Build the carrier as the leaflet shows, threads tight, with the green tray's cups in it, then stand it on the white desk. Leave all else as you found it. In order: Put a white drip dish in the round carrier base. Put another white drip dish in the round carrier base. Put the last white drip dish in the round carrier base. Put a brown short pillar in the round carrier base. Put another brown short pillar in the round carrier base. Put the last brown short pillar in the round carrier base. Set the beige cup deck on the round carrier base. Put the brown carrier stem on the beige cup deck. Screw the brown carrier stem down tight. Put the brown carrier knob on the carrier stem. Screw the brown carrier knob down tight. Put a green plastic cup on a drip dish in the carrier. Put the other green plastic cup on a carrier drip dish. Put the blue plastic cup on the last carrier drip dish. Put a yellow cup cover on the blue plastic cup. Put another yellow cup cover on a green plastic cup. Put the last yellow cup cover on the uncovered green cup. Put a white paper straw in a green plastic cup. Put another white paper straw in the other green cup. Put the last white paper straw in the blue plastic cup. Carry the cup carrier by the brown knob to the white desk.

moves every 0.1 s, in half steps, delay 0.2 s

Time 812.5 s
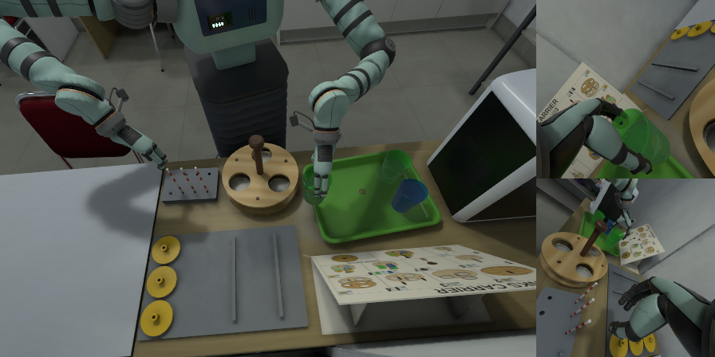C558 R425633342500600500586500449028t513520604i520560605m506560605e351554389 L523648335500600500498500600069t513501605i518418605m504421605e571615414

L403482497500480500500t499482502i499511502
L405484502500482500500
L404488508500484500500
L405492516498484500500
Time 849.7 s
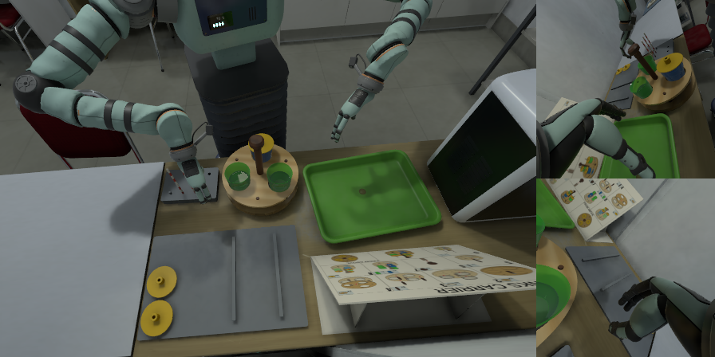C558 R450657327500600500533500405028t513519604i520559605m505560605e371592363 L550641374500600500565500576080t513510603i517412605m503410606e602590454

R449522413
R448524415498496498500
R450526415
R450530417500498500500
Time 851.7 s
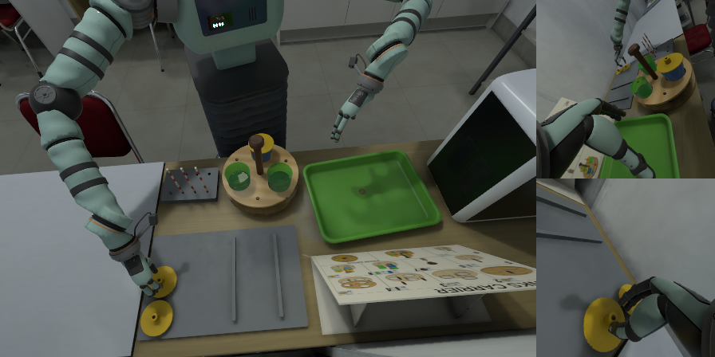C558 R422677280500600500539500408028t513519604i520559605m505560605e382596357 L550641374500600500565500576080t513510603i517412605m503410606e602589454

R500510502
R500522502500498500500
R500524502
R500520502t500503500i500497500m500497500
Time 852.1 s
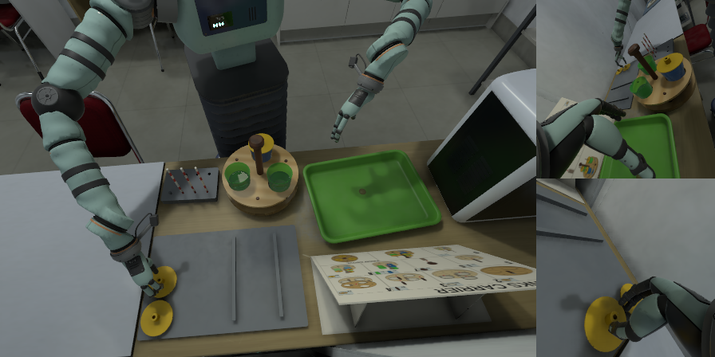C558 R422680280500600501540500408028t513519604i520559605m505560605e384598357 L550641374500600500565500576080t513510603i517412605m503410606e602589454

R500512502t500505500i500495500m500495500
Rt500505500i500495500m500495500
R501498504t500504500i500494500m500495500
Rt500504500i500494500m500495500
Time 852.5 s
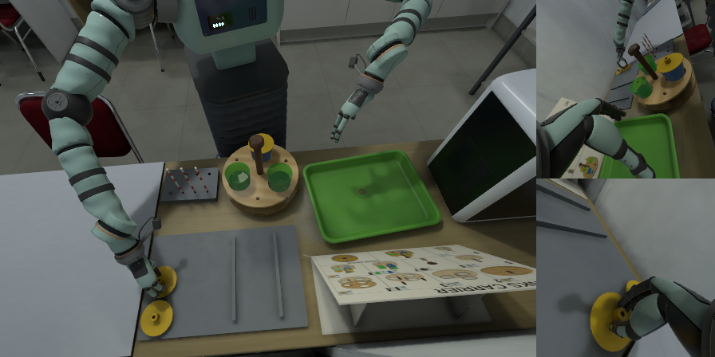C558 R422683279500600500540500408021t513523604i520556606m505556605e386600357 L550641374500600500565500576080t513510603i517412605m503410606e602589454

Rt500504500i500494500m500494500
R500496502t500504500i500494500m500494500
Rt500502499i500498499m500499499
Rt500507498i499497498m500498498
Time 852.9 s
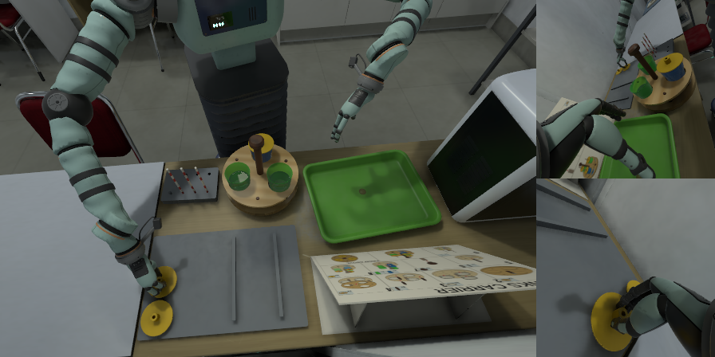C558 R422683280500600500540500408012t513525605i520550606m505550606e386600357 L550641374500600500565500576080t513510603i517412605m503410606e602589454

Rt501511497i499496498m500497498
R499494504t501512496i499495498m500495498
R503478509
R509462518i499494498m500494498
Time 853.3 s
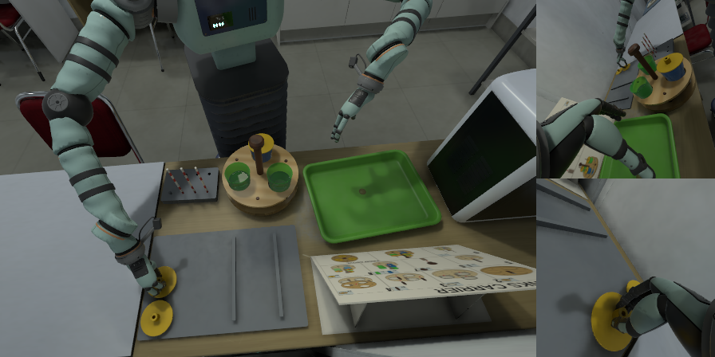C558 R422683280500600500540500408010t513527604i520549605m505550605e385600357 L550641374500600500565500576080t513510603i517412605m503410606e602589454

R526454538500498500500t501510497
R541454561500494500500
R549456574500494500500
R553456579500494500500
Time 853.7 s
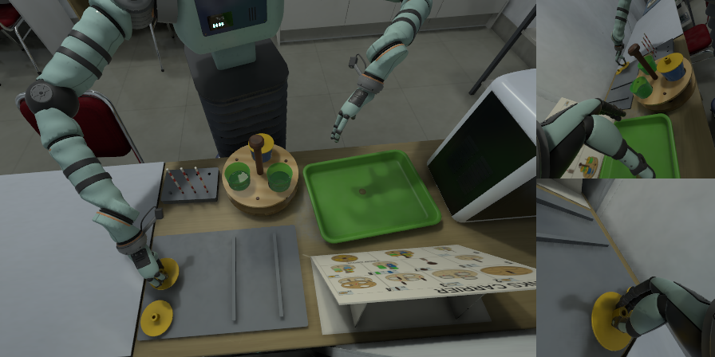C558 R427675287500600500542500409010t513527604i520549605m505550606e378593359 L550641374500600500565500576080t513510603i517412605m503410606e602589454

R555458579500494500500
R555458579502494498500
R555458579
R553458579502496500500
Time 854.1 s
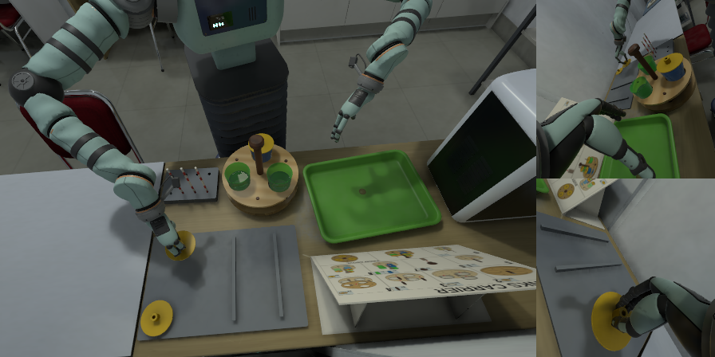C558 R439666304500600499546499411010t513527604i520549605m506550606e372590362 L550641374500600500565500576080t513510603i517412605m503410606e602590454

R553458579502494500500
R555460579502494500500
R556464581502494500500
R556466581502494500500e522504485
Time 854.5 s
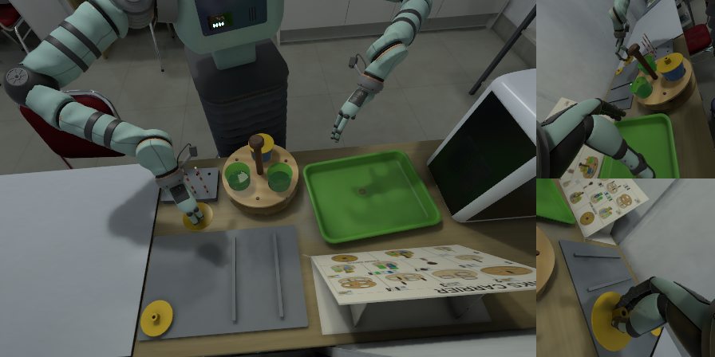C558 R451657321500600500548500413010t513527604i520549605m506550606e372590362 L550641374500600500565500576080t513510603i517412605m503410606e602590454

R556470581500494500500e531508481
R556474583500494500500
R554482581502494500500
R551492575502494500500
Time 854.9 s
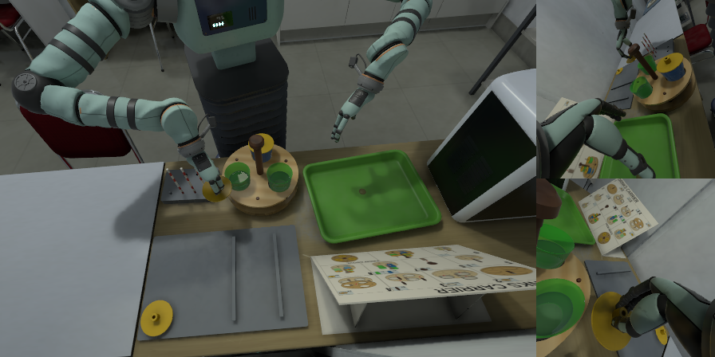C558 R464651339500600499552499415010t513527604i520549605m506550606e378592358 L550641374500600500565500576080t513510603i517412605m503410606e602590454

R538506556
R521516534500496500500
R508510515
R501502506
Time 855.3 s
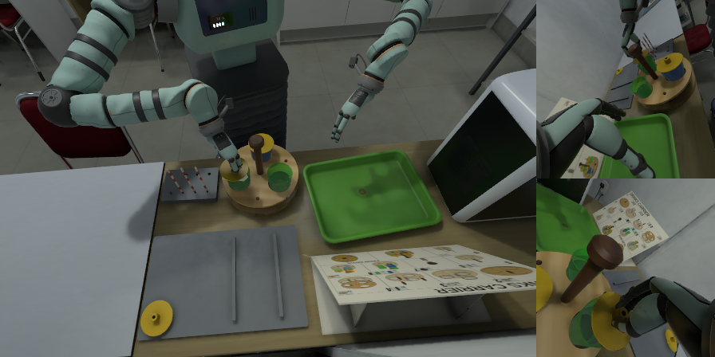C558 R473652351500600500555500417010t513527604i520549605m506550606e386599356 L550641374500600500565500576080t513510603i517412605m503410606e602590454

hold
hold
hold
hold
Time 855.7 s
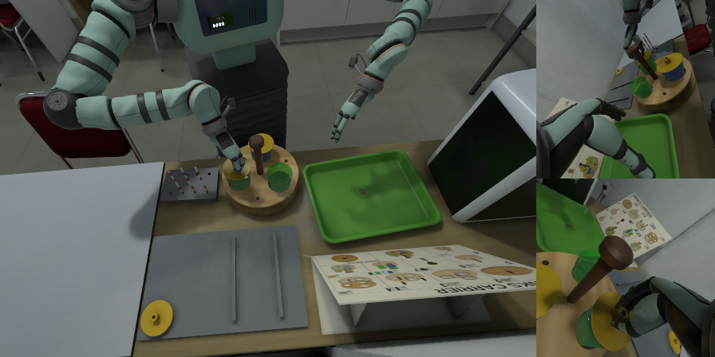C558 R473653351500600500555500417010t513527604i520549605m506550606e387600356 L550641374500600500565500576080t513510603i517412605m503410606e602590454

R496496499
hold
hold
hold
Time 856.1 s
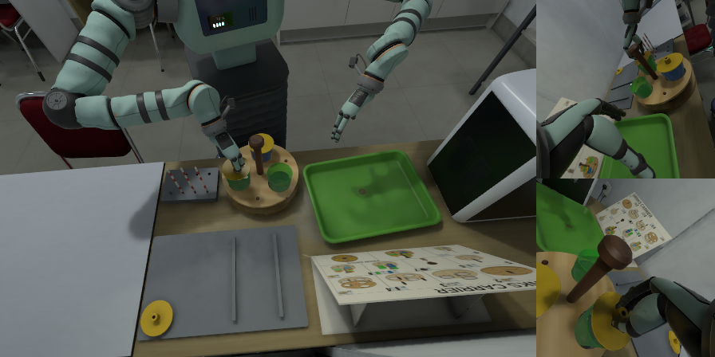C558 R473652351500600500555500417010t513527604i520549605m506550606e386600356 L550641374500600500565500576080t513510603i517412605m503410606e602590454

R500508502498500502500
R499520504496500501500
R499522504496500501500
R498518502
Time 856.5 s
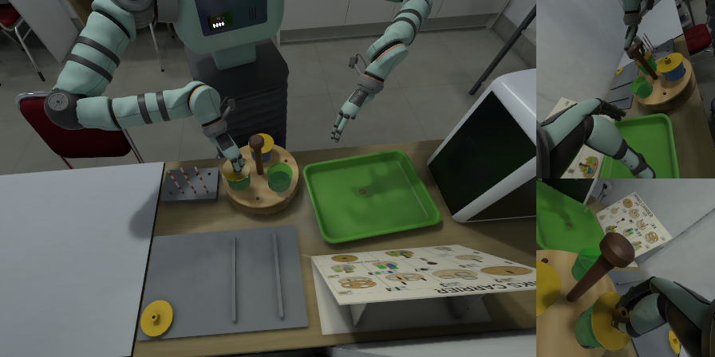C558 R473655351499600498556499417010t513527604i520549605m506550606e387602357 L550641374500600500565500576080t513510603i517412605m503410606e602590454

R498510502
hold
hold
Rt500505499i499497500m500497499
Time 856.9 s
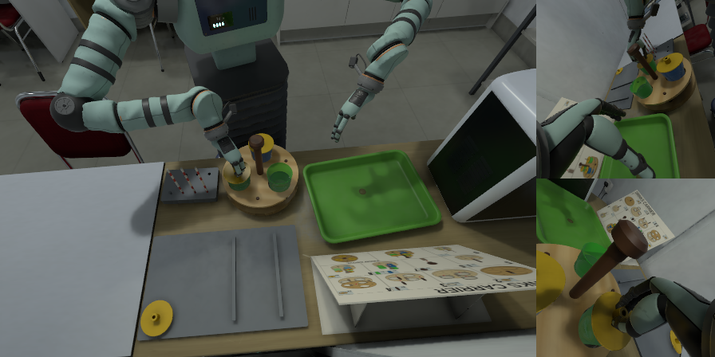C558 R473658351499600497555499417010t513527604i520549605m506550606e387603358 L550641374500600500565500576080t513510603i517412605m503410606e602590454

R500498500t500499500i500499500m500499500
Ri500501500m500501500
Rt500499500i500502500m500502500
R498498502t500499500i500503500m500503500
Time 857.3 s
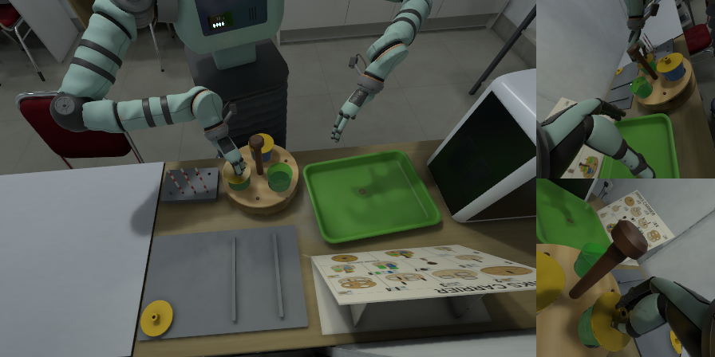C558 R473658351498600497555499417012t513525604i520550606m506550606e387603357 L550641374500600500565500576080t513510603i517412605m503410606e602590454

R498494502t500498500i500503500m500503500
R498476502t500493500i500508500m500509500
R496460497t500494500m500507500
R488464476500504500500t500497500
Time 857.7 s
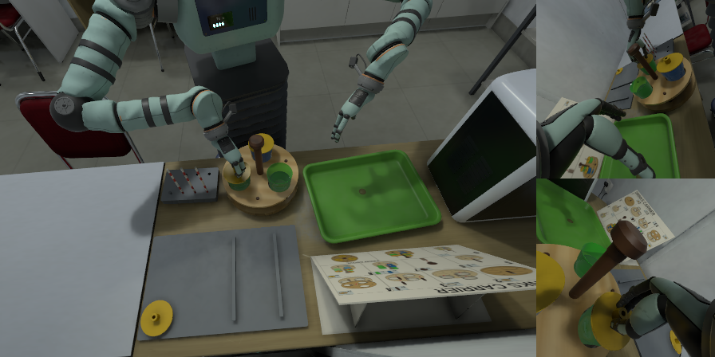C558 R473656351498600497556499417020t513522604i520554606m506555606e387602357 L550641374500600500565500576080t513510603i517412605m503410606e602590454

R473476453500508500500e474460496
R460486431500508498500
R452492414500510498500
R447494409502510500500
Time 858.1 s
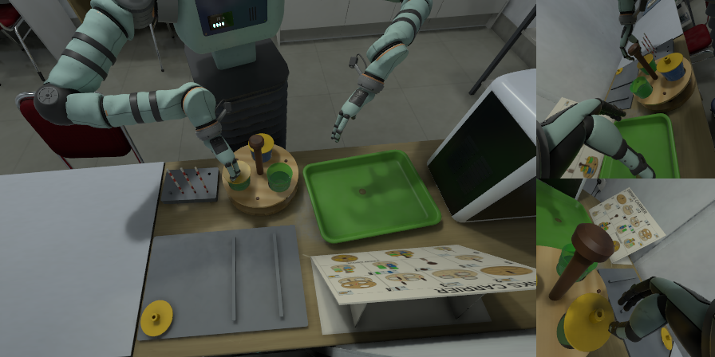C558 R468650341499600498552499414028t513519604i520559606m506560606e382594357 L550641374499600500565500576080t513510603i517412605m503410606e602590454

R447494407500510500500
R449494407500510500500
R451494410500510498500
R449492409498508498500
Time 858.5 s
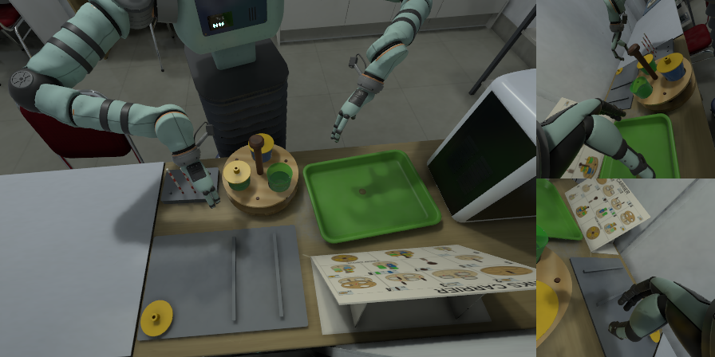C558 R456650321498600499545500411028t513519604i520559606m506560606e375588359 L550641374500600500565500576080t513510603i517412605m503410606e602590454

R449492409498508500500
R449492409500510500500
R449492409500510500500
R449492409498510500500
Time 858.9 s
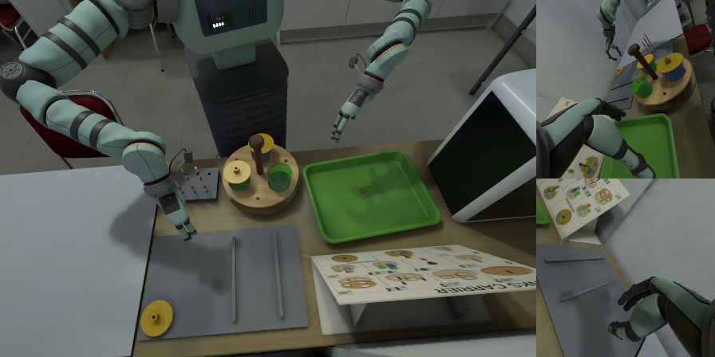C558 R445649300499600500539500408028t513519604i520559606m506560606e374585359 L550641374500600500565500576080t513510603i517412605m503410606e602590454

R451490410498508500500
R451490410500510500500
R451490410500510500500
R453492412498510500500
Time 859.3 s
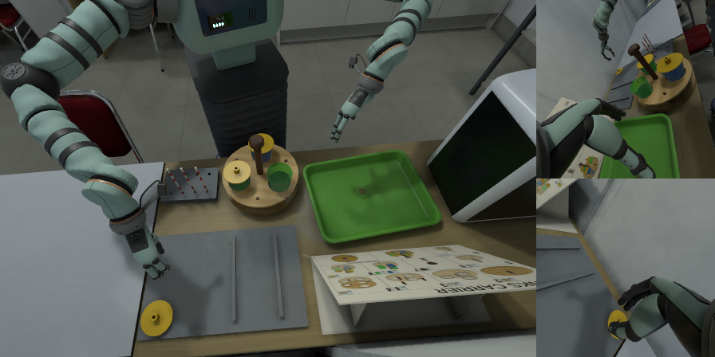C558 R434647279500600501532501405028t513519604i520559606m506560606e379585356 L550641374500600500565500576080t513510603i517412605m503410606e602589454

R456494416498510500500
R467506440498508502500
R483514467498506502500
R494510489
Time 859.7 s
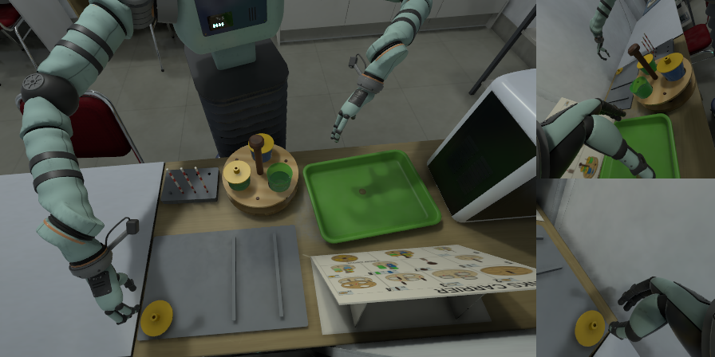C558 R424647261501600501526500403028t513519604i520559606m506560606e391588351 L550641374500600500565500576080t513510603i517412605m503410606e602589454

R500502500
hold
hold
hold
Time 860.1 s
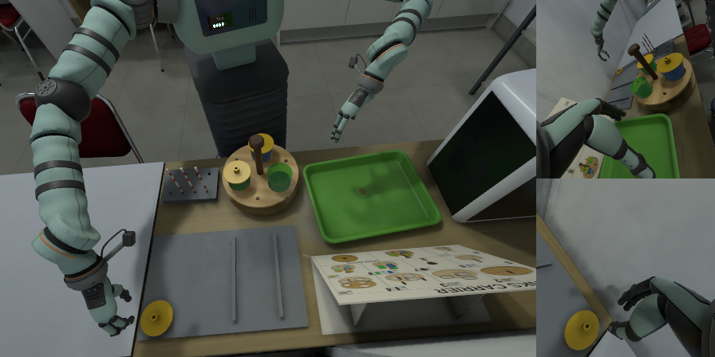C558 R423649259500600500524500403028t513519604i520559606m506560606e394589350 L550641374500600500565500576080t513510603i517412605m503410606e602589454

hold
hold
R501496506
hold
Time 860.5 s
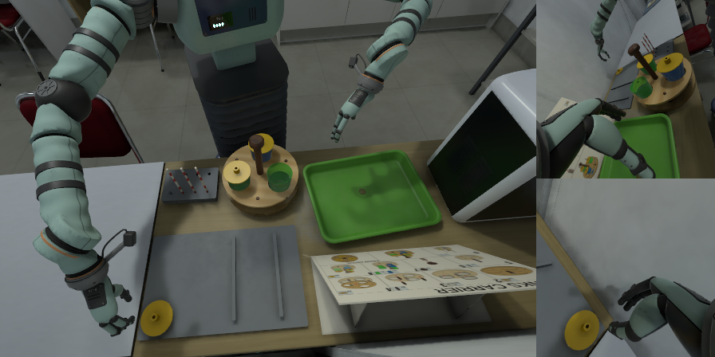C558 R423649259500600500525500403028t513519604i520559606m506560606e394589350 L550641374500600500565500576080t513510603i517412605m503410606e602589454

hold
hold
R500498502 L500496502
R500504502e507512497 Le500504498
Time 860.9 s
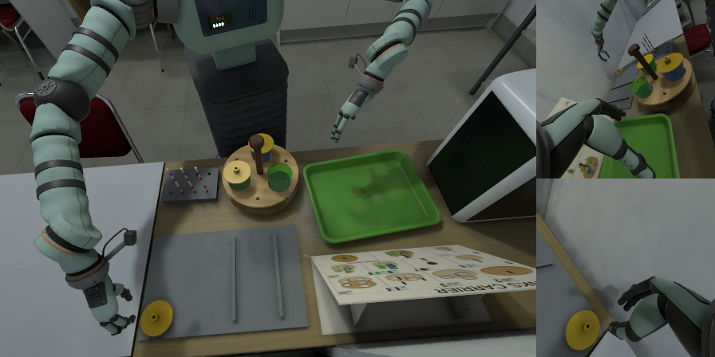C558 R423649260500600500524500403028t513519604i520559606m506560606e394589350 L550641374500600500565500576080t513510603i517412605m503410606e602589454

R501512504e502526498 L500496502e503508496
R501520504e498538498 L500496502e505508495
R500524502e496542497 L500494502e507510495
R498530502502500500500e495548495 Le507512495
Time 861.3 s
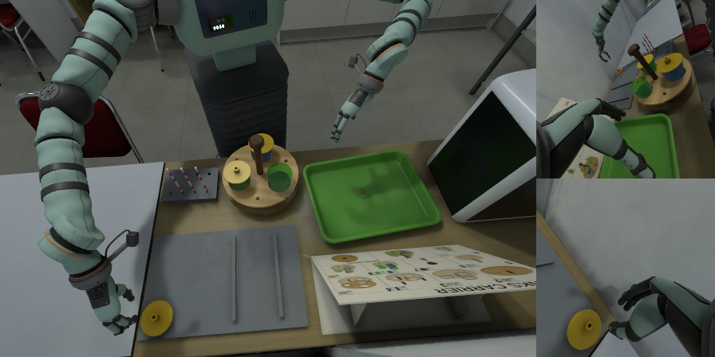C558 R424652260500600500525500403028t513519604i520559606m506560606e394592350 L550641374500600500565500576080t513510603i517412605m503410606e602590454

R500532502e493550495 Le509512493
R500534502e490552497 Le509514493
R498534502e490554497 Le507514493
R499536504e490554497 Le507514493
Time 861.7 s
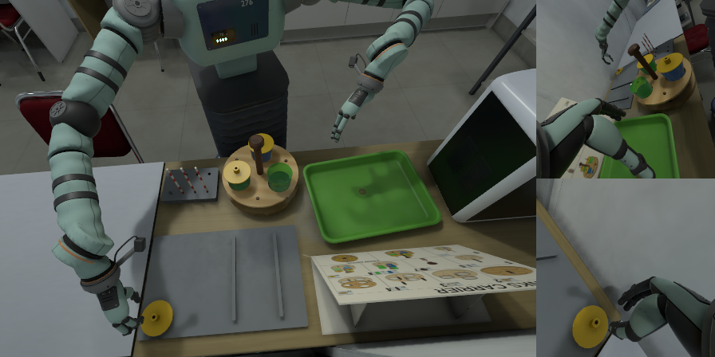C558 R423661260500600501525501403028t513519604i520559606m506560606e391605350 L550640374500600500565500576080t513510603i517412605m503410606e604593453

R499534504e491554495 Le507516493
R500530502e491552495 Le505516493
R500528502e493546495 Le505514493
R500522502e495540495 L500498502e503512494
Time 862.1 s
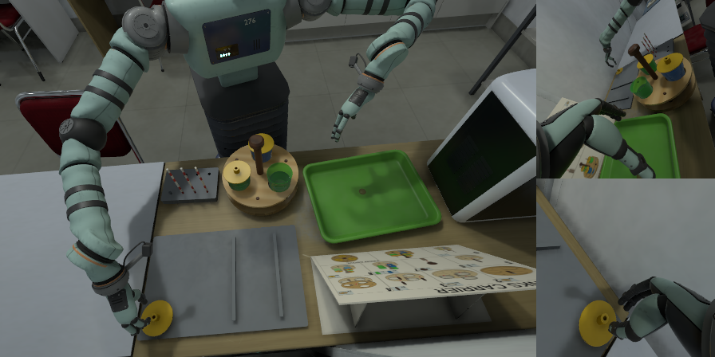C558 R423670260500600501524501403028t513519604i520559606m506560606e388617349 L550640374500600500565500576080t513510603i517412605m503410606e606596452

R500516502e498534498 Le503512494
R499510504498500500500e500528498 L500500502
R499502504e502520500
Re506512499
